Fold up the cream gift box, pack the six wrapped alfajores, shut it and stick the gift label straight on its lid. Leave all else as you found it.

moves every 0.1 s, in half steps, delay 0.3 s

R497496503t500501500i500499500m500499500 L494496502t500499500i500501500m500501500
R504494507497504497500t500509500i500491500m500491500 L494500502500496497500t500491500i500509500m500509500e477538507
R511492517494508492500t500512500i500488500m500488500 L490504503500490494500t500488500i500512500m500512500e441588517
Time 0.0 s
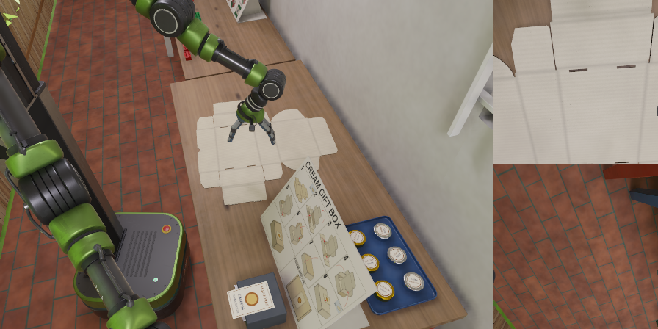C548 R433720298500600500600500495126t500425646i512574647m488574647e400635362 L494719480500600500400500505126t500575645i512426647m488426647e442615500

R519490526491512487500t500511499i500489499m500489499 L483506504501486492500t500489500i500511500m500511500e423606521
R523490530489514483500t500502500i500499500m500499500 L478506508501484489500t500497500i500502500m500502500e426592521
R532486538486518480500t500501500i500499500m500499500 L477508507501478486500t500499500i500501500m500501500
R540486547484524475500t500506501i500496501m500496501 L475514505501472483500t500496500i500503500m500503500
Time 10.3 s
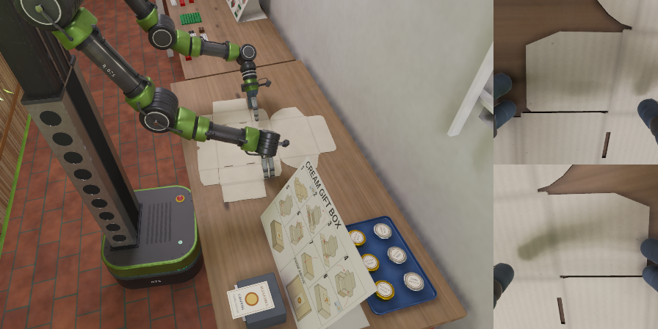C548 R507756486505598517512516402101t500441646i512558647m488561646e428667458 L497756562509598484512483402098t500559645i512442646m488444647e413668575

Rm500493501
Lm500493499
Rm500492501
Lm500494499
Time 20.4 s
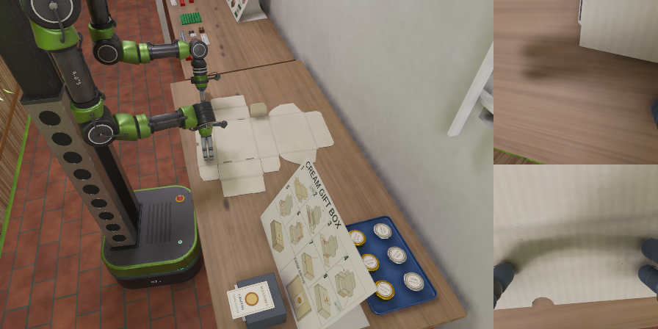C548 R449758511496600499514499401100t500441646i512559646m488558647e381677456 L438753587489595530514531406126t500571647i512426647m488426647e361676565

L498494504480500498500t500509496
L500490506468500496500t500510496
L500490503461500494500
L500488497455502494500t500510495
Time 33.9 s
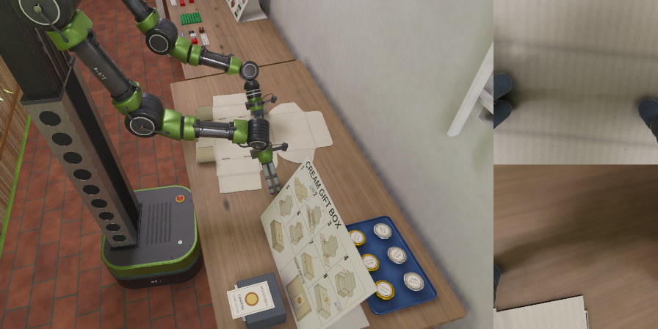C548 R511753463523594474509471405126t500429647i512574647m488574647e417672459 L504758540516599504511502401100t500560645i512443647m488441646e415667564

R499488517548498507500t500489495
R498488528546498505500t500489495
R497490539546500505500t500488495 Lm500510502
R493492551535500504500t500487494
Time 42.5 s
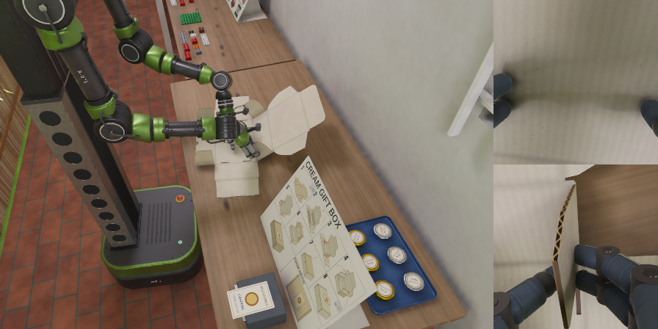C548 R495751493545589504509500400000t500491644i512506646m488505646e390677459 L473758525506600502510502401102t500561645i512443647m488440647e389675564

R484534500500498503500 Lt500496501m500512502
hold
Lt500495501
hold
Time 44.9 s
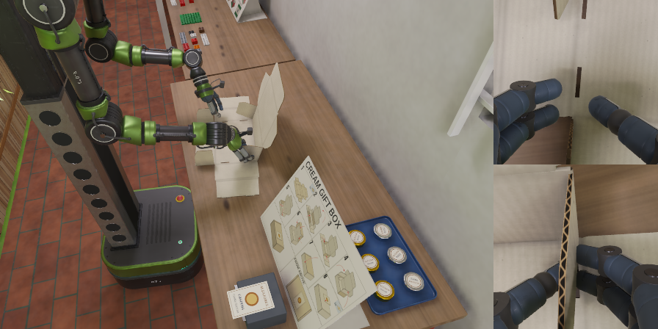C548 R491755493548587505509500400000t500492643i512506646m488505646e386677458 L458747552541591502505500400022t500520644i512481646m488480646e349674568

L463506497502500456500
L463504500502500456500
L469506500503498463500
L480504501503498476500
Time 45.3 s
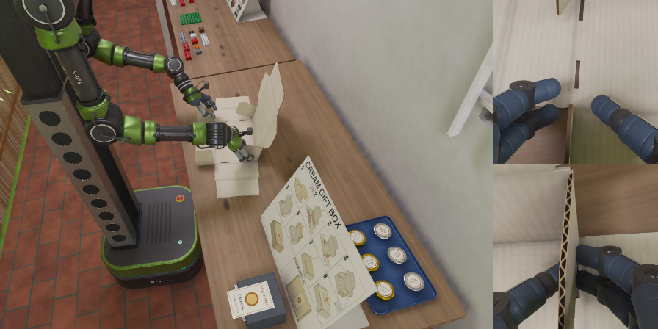C548 R491755493548587505509500400000t500492643i512506646m488505646e386677458 L451748551563577503505500400025t500522646i512480646m488480646e336669569

hold
hold
hold
hold
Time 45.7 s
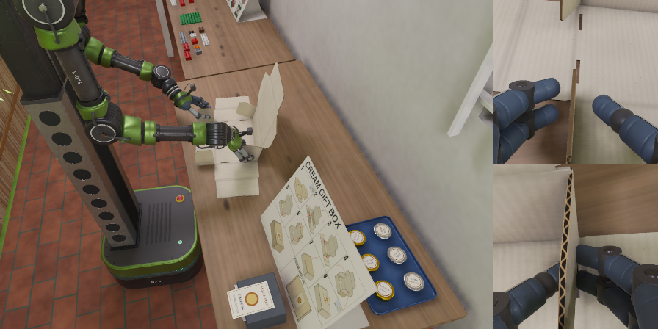C548 R491755493548587505509500400000t500492643i512506646m488505646e386677458 L447748551577564504506500400025t500522646i512479646m488479646e331667570

hold
hold
L503500500
hold
L503502500
L503502500
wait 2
Lt500496500i500503500m500503500
Lt500495500i500504500m500504500
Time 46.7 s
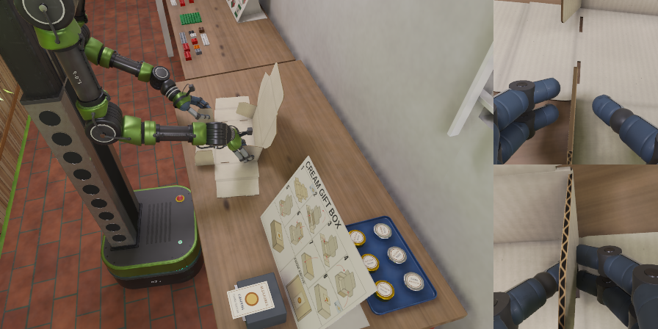C548 R491755493548587504509500400000t500492643i512506646m488505646e386677458 L447748551578563505506500400025t500522646i512479646m488479646e331667571

Lt500495500i500504500m500504500
Lt500495500i500504500m500504500
Lt500495500i500504500m500504500
Lt500495500i500504500m500504500
Lt500495500i500504500m500504500
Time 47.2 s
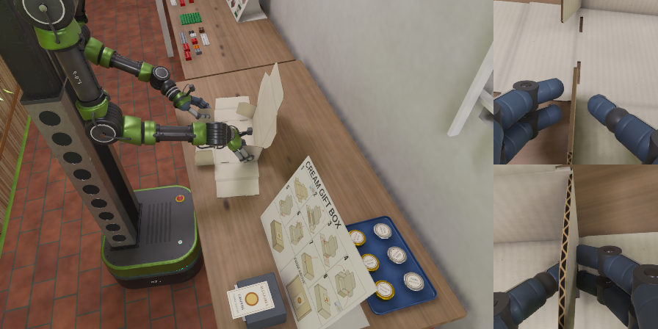C548 R491755493548587504509500400000t500492643i512506646m488505646e386677458 L447748551578563505506500400017t500518646i512483646m488483646e331667571

Lt500495500i500504500m500504500
Lt500495500i500504500m500504500
Lt500495500i500505500m500504500
L503500500500500503500i500505500m500504500
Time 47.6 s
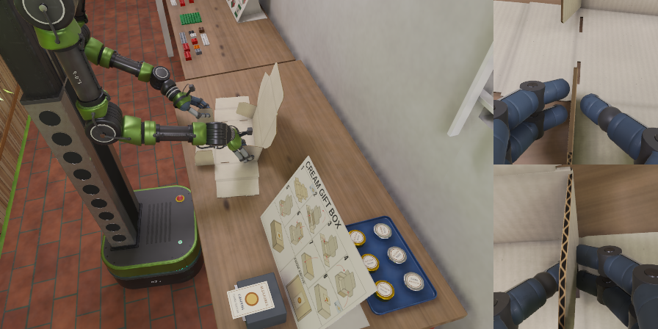C548 R491755493548587504509500400000t500492643i512506646m488505646e386677458 L447748551578563505506500400007t500512646i512487646m488487646e331667571

L510498499499502514500t500496498i500502499m500502499
L518496500496502529500t500487493i500509496m500509496
L527496501495500541500t500478487i500516492m500516492
L528494502498500547500t500476485i500520490m500520490
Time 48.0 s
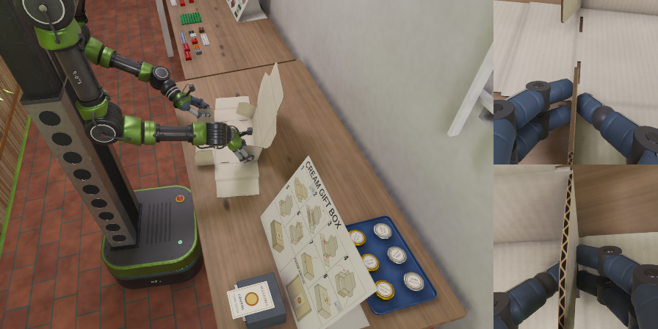C548 R491755493548587504509500400000t500492643i512506646m488505646e386677458 L447748551578563505506500400000t500508646i512490647m488491647e331667571

L529494504499500548500
L529496504498500549500i500518491
L529498504496498548500
L531498502496498548500
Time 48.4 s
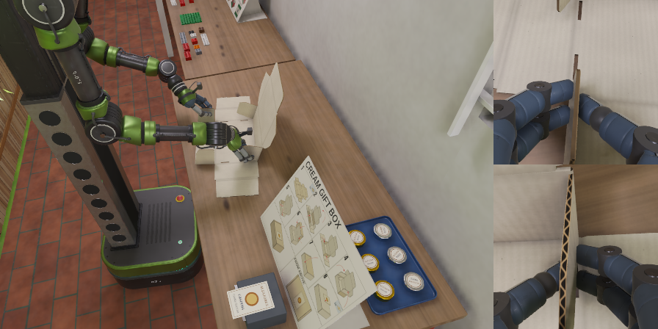C548 R491755493548587504509500400000t500492643i512506646m488505646e386677458 L450748551564577503505499400000t500505645i512492646m488491646e336669569

L532500504496500548500
L532502504496500548500i500517492m500521489
L532506504496500548500
L531508502498500549500
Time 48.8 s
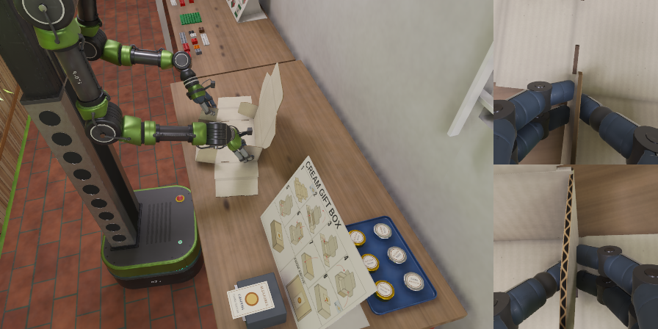C548 R491755493548587504509500400000t500492643i512507646m488505646e386677458 L454747551540592502506500400000t500505644i512492645m488491647e348673568

L530512501498500549500
L528514502496500548500
L520512502496500535500
hold
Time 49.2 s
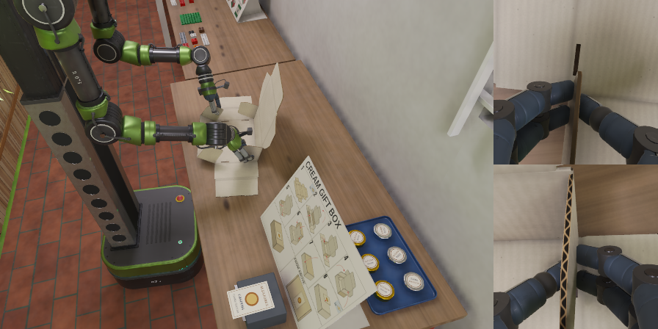C548 R491755493548587504509500400000t500492643i512506646m488505646e386677458 L458747552514599501506500400000t500505644i512492645m488491646e365676568

hold
hold
L506508500499504498500
Rt500516492i500483493m500485493 L515512503499506496500t500481489i500514494m500518491
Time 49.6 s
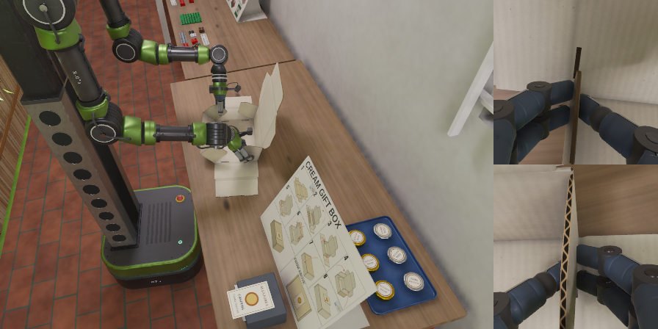C548 R491755493548588505509500400000t500492643i512506646m488505646e386677458 L462748552492600500506500400000t500505644i512492645m488491646e381677568

Rt500515494i500485494m500487494 L522516505499506493500t500483491i500513495m500516492
Rt500513494i500486494m500488494 L524518506499504493500t500485492i500512496m500515493
Rt500513495i500486495 L524522506501502492500t500486493i500512495m500514494
Rt500512495i500487495m500489495 L524524503501500492500i500512495m500513495
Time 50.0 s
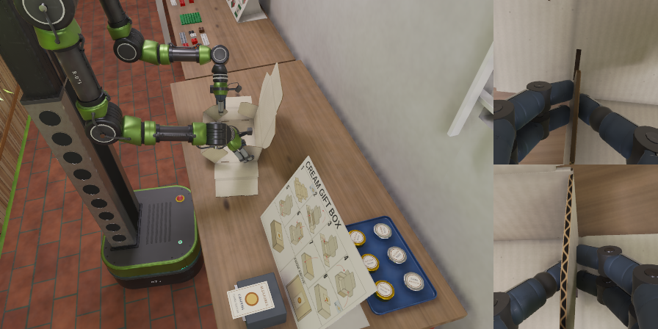C548 R490755493548587505509500400000t500491643i512507646m488505646e386677458 L463749552493600500504500400000t500505644i512492646m488491646e382676568

L520528502499500490500t500487494m500512495
Rm500490495 L518530500499500490500t500488494
Rt500511495i500488495 L516530500499500490500
R498516501500500500500 L513530500499500490500t500488495m500511496
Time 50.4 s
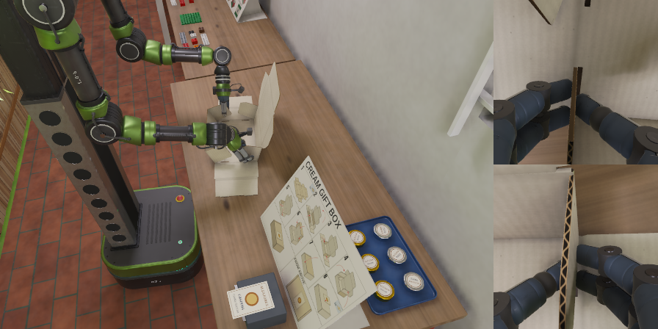C548 R490755493548588505509500400000t500491644i512507646m488505646e386677458 L466751553496600500503500400000t500505644i512490647m488492645e384676568

R494518502502502487500 L507524499i500512495
R488520502504504473500i500488496 L504516499500500494500t500489495
R486522499504506465500m500491496 Lm500510496
R485522497504508465500
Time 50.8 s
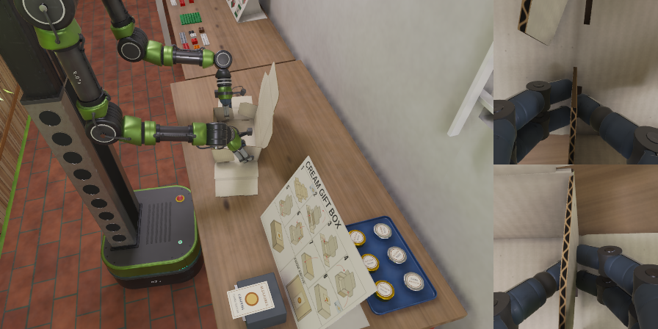C548 R490755493548588505509500400000t500491643i512507646m488505646e386677458 L469755553501600500503500400000t500506644i512490647m488492645e385676568

R486520496505506469500
R487520498503506476500
R487518498501504486500
R489518499500502494500
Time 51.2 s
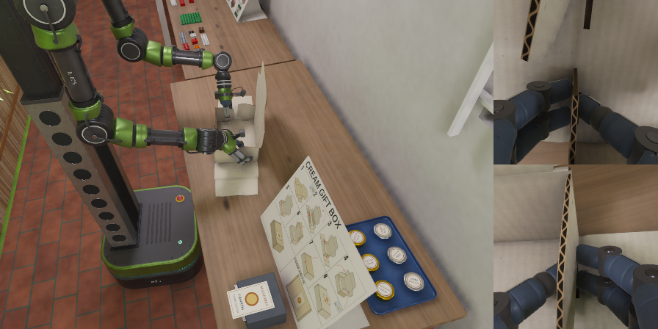C548 R489756493564577504506501400000t500491644i512507646m488505646e379677457 L469756553503600500503500400000t500506645i512491647m488492645e385676568

hold
hold
hold
Lt500492497i500509496m500507498
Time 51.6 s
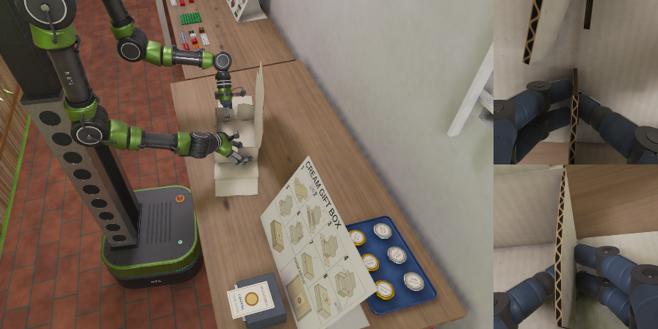C548 R489756493573568503503501400000t500490644i512506647m488504645e376676456 L469756553503600500503500400000t500506645i512491647m488492645e385676568

Lt500497499i500503499m500503500
L502506499t500501500i500499500m500499500
Lt500502500i500498500m500498500
Lt500503500i500497500m500497500
Lt500504500i500496500m500496500
Lt500514500i500489499m500487500
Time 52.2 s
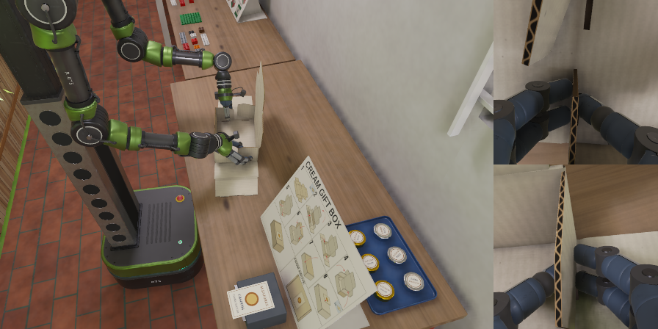C548 R489756493573569503503502400000t500490644i512506647m488504645e376676456 L469757553503600500503500400000t500507645i512489647m488490646e385676568

Lt500521501i500482500m500479501
Lt500526500i500476500m500474501
Lt500527500i500474500m500472501
Lt500528500i500473500m500472500
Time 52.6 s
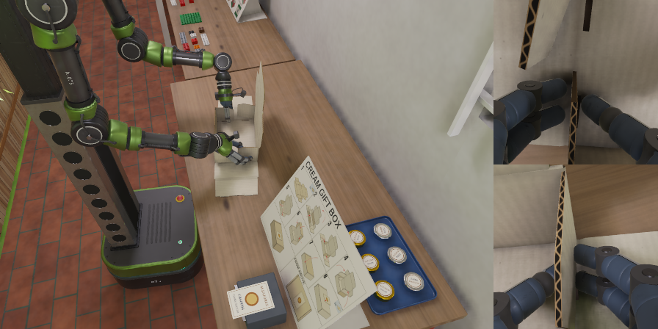C548 R489756493573569503503502400000t500490644i512506647m488504645e376676456 L469757553503600500503500400017t500517645i512482647m488482646e385676568

Lt500527500i500473500m500475500
Lt500526499i500473499m500474499
Lt500518500i500485500
Li500489499
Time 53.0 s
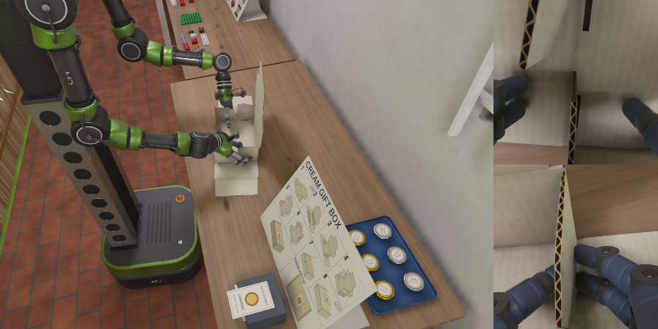C548 R489756493573569503503502400000t500490644i512506647m488504645e376676456 L469757553503600500503500400084t500551646i512450648m488448647e385676568

Lt500505500
hold
L500498500
L501490502499500498500
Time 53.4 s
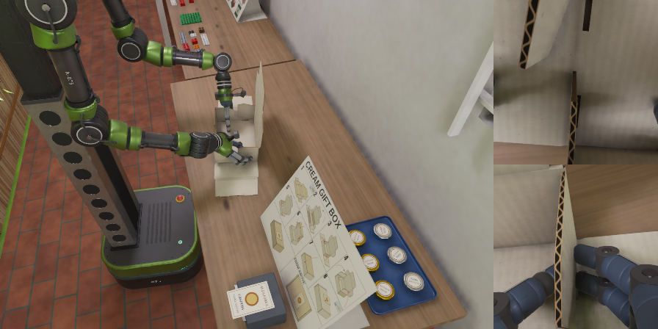C548 R489756493573569503503502400000t500490644i512506647m488504645e376676456 L469757553503600500503500400126t500573646i512428647m488426646e385676568

L510454505501500489500
L519412507502500477500
L527384516502500469500
L529384531501502467500
L529414565502502472500
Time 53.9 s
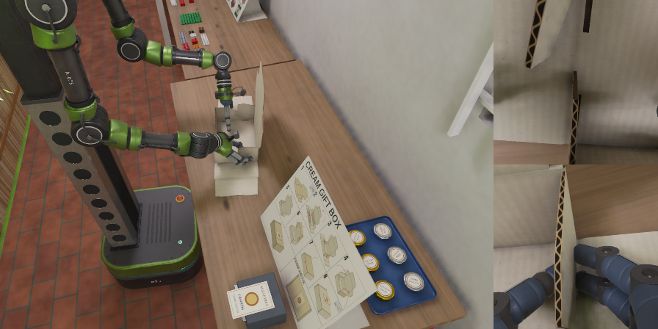C548 R489756493573569503503502400000t500490644i512506647m488504645e376676456 L471753554507600500503500400126t500575646i512426647m488426646e381676568

L529448599505500478500
L525480618506500479500
L522498621507500478500
L519522605507500478500
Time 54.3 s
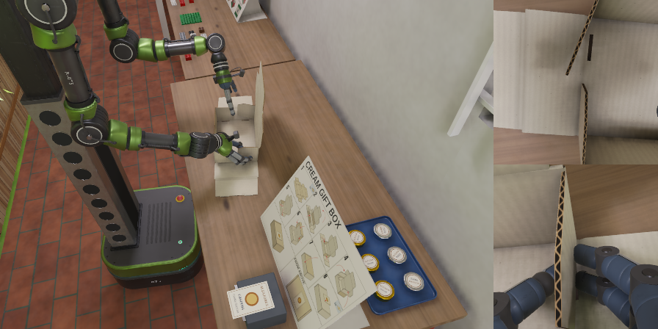C548 R489756493573569503503502400000t500490644i512506647m488504645e376676456 L475736559523597500502500400126t500575646i512426647m488426646e377677568

L518542582509500479500
L512562548508500485500
L509570513
L505556472
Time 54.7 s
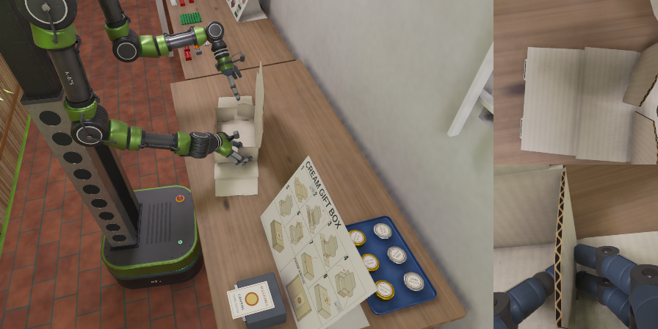C548 R489756493573569503503502400000t500490644i512506647m488504645e376676456 L480734579536593503502503400126t500575646i512426647m488426646e378677569

L505534441
L502514422
L501504421
L501498439
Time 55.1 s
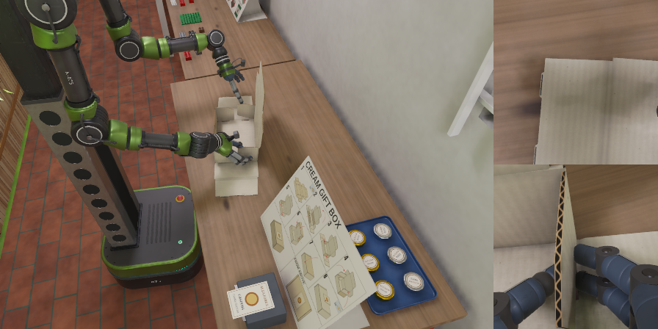C548 R489756493573569503503501400000t500490644i512506647m488504645e376676456 L483745583542591506502506400126t500575646i512426647m488426646e379677570

L498496467
L490492525499500508500
L481486579498500520500t500500499
L475480616499498527500
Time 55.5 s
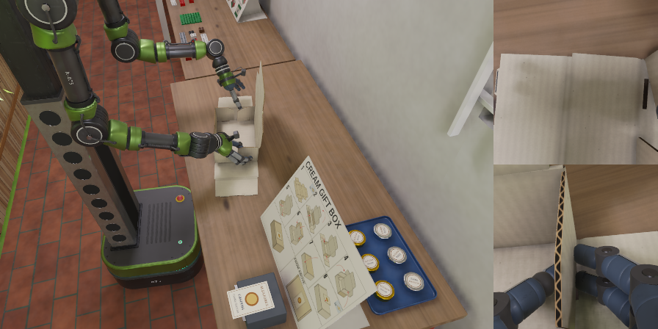C548 R489756493573569503503502400000t500490644i512506647m488504645e376676456 L483747571542591507503506400126t500575646i512426647m488426646e377677569

L473480628499498530500
L471480632499498530500
L473482626498498528500
L480486588500498521500
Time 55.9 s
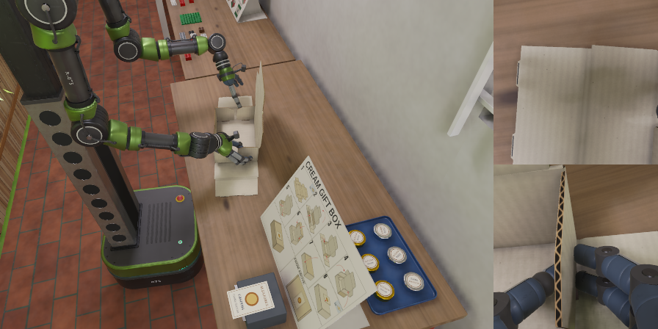C548 R489756493573569503503502400000t500490644i512506647m488504645e376676456 L480745580534594506502506400126t500575645i512426647m488426646e380677570

L488492544
L495496512
hold
hold
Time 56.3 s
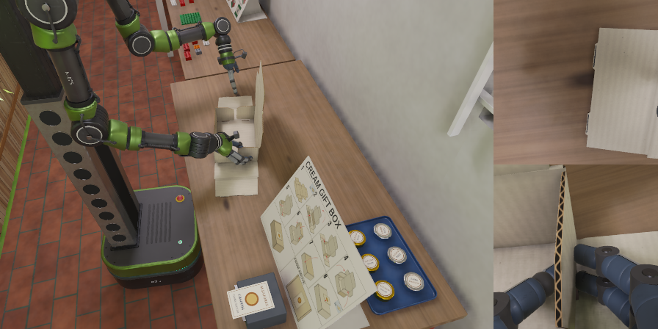C548 R489756493573569503503501400000t500490644i512506647m488504645e376676456 L476742601519598506502505400126t500575645i512426647m488426646e389675576

hold
hold
hold
L499498498
